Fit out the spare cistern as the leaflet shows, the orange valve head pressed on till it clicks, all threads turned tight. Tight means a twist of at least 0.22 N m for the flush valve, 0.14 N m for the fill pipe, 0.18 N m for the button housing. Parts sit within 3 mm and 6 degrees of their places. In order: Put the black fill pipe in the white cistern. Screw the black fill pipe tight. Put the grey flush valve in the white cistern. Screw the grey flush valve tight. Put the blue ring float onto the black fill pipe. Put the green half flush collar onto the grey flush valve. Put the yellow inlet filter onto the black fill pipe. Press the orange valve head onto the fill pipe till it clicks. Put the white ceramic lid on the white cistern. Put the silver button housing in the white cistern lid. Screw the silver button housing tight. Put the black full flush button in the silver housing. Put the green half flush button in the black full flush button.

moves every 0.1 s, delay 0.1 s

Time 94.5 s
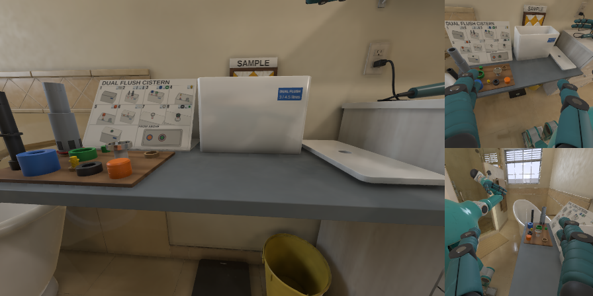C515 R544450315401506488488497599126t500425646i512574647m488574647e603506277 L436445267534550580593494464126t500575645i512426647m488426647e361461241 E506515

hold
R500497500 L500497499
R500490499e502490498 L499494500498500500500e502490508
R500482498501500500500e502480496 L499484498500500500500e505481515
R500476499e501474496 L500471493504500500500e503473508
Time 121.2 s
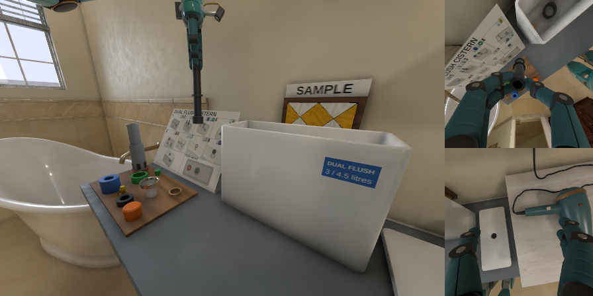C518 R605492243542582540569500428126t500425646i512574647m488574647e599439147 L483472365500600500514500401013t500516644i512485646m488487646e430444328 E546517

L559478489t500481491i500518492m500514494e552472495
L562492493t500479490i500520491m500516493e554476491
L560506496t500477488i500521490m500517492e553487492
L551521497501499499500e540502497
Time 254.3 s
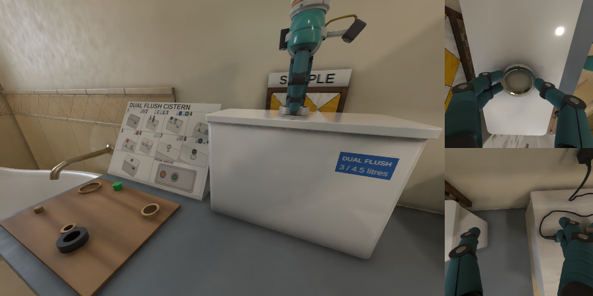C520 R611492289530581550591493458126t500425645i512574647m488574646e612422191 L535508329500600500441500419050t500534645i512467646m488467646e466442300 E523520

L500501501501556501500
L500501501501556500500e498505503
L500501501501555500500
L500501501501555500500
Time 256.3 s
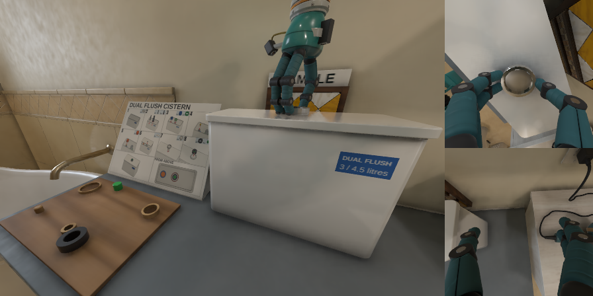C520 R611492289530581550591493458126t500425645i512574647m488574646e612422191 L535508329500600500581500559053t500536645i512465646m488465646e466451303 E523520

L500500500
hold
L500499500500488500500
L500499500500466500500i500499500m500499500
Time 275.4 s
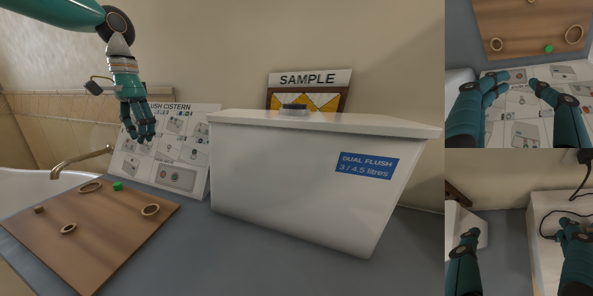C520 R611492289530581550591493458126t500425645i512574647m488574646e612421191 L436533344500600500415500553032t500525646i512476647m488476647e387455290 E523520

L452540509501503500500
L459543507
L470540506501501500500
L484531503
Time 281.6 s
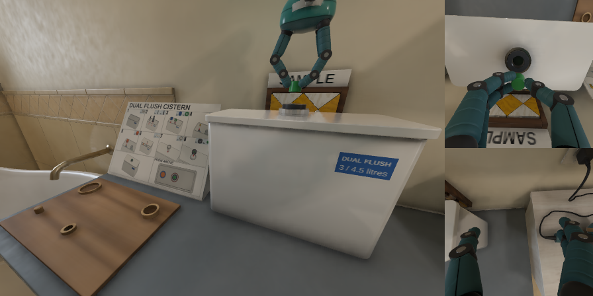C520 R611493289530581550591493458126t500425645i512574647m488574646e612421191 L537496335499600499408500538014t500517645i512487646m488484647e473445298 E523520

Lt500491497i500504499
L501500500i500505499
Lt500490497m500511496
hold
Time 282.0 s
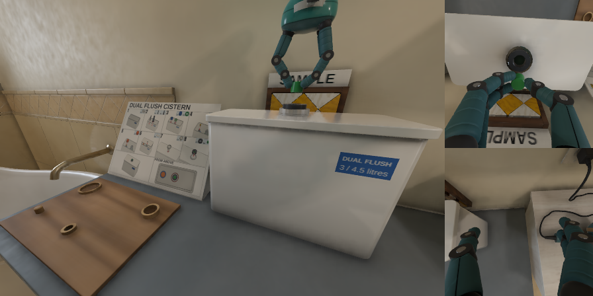C520 R611493289530581550591493458126t500425645i512574647m488574646e612421191 L538496335500600500408500538014t500517645i512487646m488484647e474445298 E523520

hold
L495504490498500500500
L491509482497500500500t500492497i500504499m500510497
L492511486497500500500i500503499m500509497
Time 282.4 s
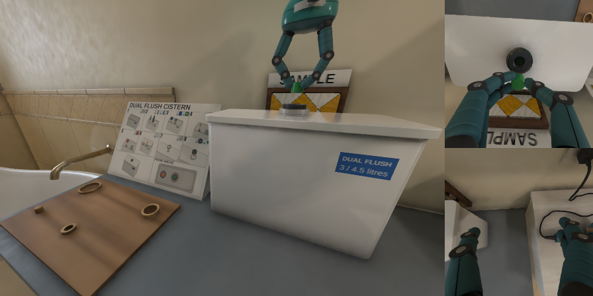C520 R611493289530581550591493458126t500425645i512574647m488574646e612421191 L536497332500600498408500538014t500517645i512487646m488484647e469445300 E523520

L496512493t500493497
L499512497i500503499m500509497
L500511499
L500507500
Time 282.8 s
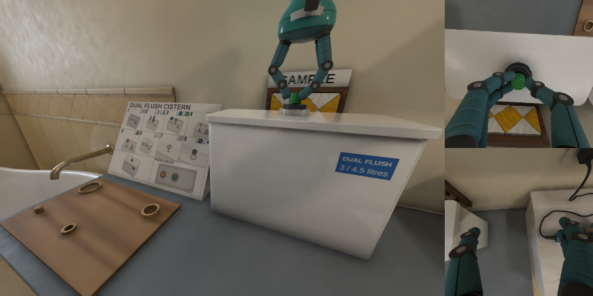C520 R611493289530581550591493458126t500425645i512574647m488574646e612421191 L535502329500600496408501538015t500517645i512487646m488484647e466447302 E523520

hold
Lt500492497i500504498
Lt500490496i500505498m500511496
Lt500489496i500506498
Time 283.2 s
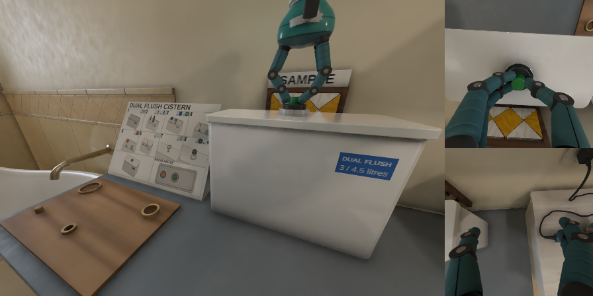C520 R611493289530581550591493458126t500425645i512574647m488574646e612421191 L535503329500600496408502538015t500517645i512487646m488484647e466447302 E523520

Lt500487495i500507497m500513495
hold
hold
Lt500493498i500503499m500507498
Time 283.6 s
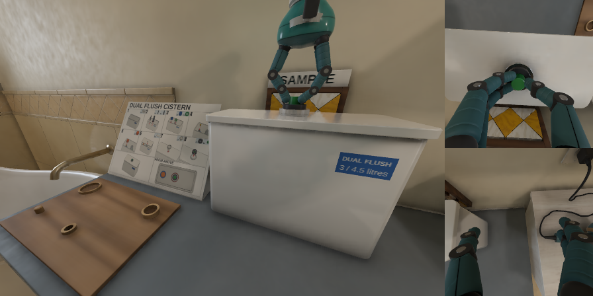C520 R611493289530581550591493458126t500425645i512574647m488574646e612421191 L535503329500600496408502538014t500517645i512488646m488484647e466447302 E523520

Lt500501500i500500501m500500501
Lt500502500i500498500m500498500
Lt500503500i500497500m500497500
Lt500503500i500496500m500496500
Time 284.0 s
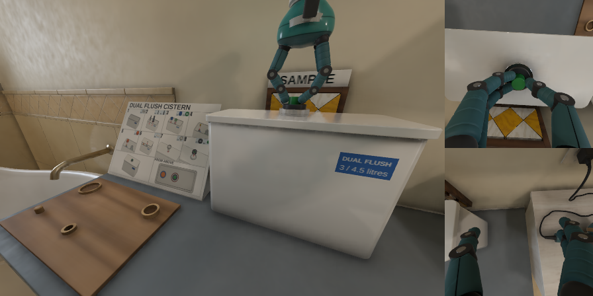C520 R611493289530581550591493458126t500425645i512574647m488574646e612421191 L535503329500600496408502538018t500520645i512486646m488483647e466447302 E523520

Lt500503500i500496500m500495500
Lm500495501
Lt500501500m500495501
Lm500495501
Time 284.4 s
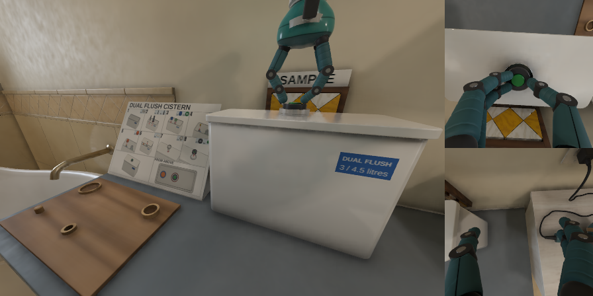C520 R611492289530581550591493458126t500425645i512574647m488574646e612421191 L535503329500600496408501538024t500522645i512482646m488480646e466447302 E523520

L501501500t500499500
L500494500502497498500m500496501
L499481500507491495500e483481500
L493469505513486491500t500508500i500490500m500492500
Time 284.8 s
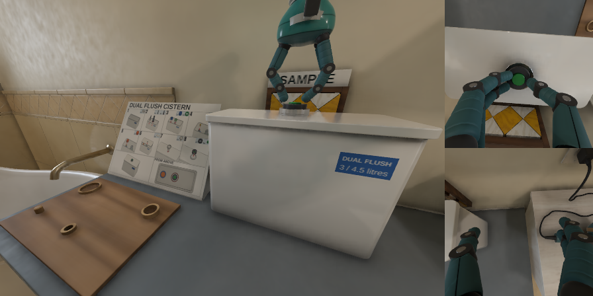C520 R611492289530581550591493458126t500425645i512574647m488574646e612421191 L535500329503600501406503533025t500522645i512482646m488476647e463444302 E523520

L484467513516482486500t500517500i500481500m500485499
L476470522516480483500t500516500i500482500
L470476530515480482500
L471482529513483483500i500495500m500497500
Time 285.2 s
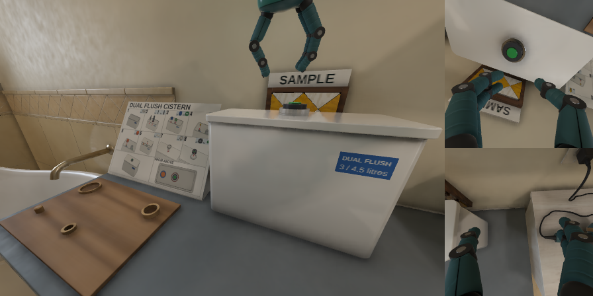C520 R611492289530581550591493458126t500425645i512574647m488574646e612421191 L526486339522593530402521507057t500538645i512464646m488463646e441435302 E523520

L478488522510488487500
L487492514506492491500
L494496507
L498499502501499499500
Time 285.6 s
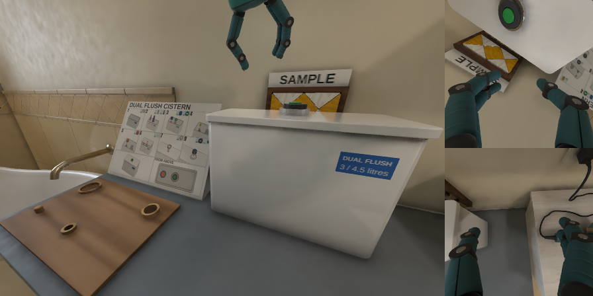C520 R611492289530581550591493458126t500425645i512574647m488574646e612421191 L519482346530586542406534497060t500539645i512462646m488462647e430434302 E523520

hold
L500500500
hold
hold
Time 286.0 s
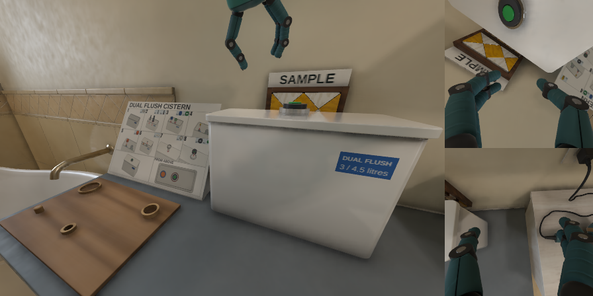C520 R611492289530581550591493458126t500425645i512574647m488574646e612421191 L519482346530585543406534497060t500539645i512462646m488462647e429434302 E523520

hold
hold
hold
hold
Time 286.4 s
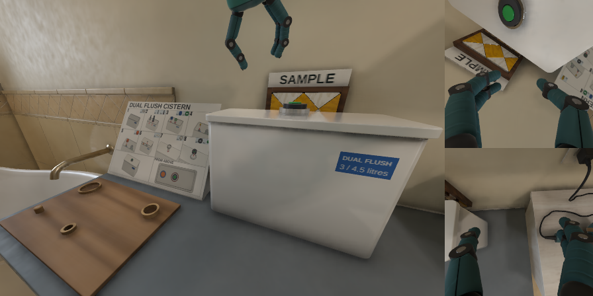C520 R611492289530581550591493458126t500425645i512574647m488574646e612421191 L519482346530585543406534497060t500539645i512462646m488462647e429434302 E523520

hold
hold
hold
hold
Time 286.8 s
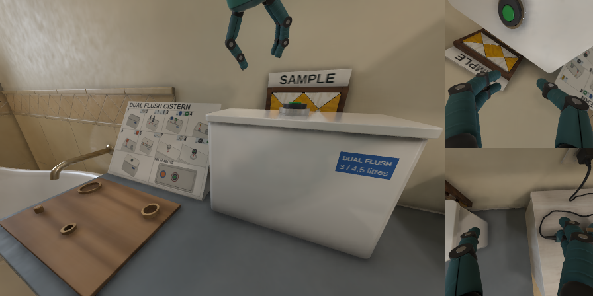C520 R611492289530581550591493458126t500425645i512574647m488574646e612421191 L519482346530585543406534497060t500539645i512462646m488462647e429434302 E523520

done
